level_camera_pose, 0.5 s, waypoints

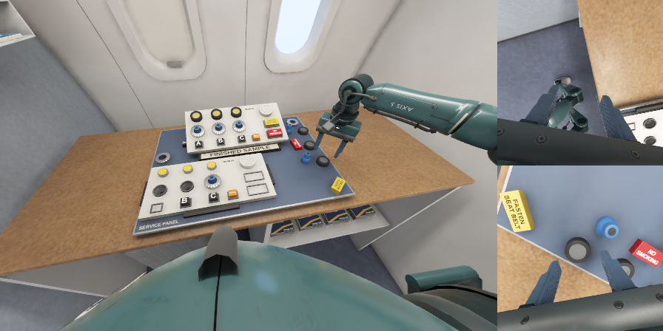R 272 385 431, 0 100 1, -83 -1 56, 58. L -462 271 73, 0 100 0, 28 0 96, 60. Base. Head -7 47. Camera 468, 0 73 68, 100 0 0
R568596358500600501417499556058 L385568268500600500528500596060 B500500500 E500500

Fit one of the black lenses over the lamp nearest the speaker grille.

R569607357500600500417500556058
